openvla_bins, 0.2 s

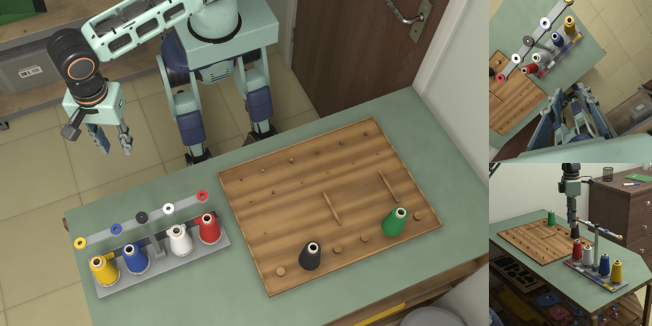R -274 -38 1055, 2 49 87, -100 -7 6, 36. Base. Camera 1221, -2 -48 -87

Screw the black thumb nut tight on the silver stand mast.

128 129 128 128 128 128 67 128 128 128
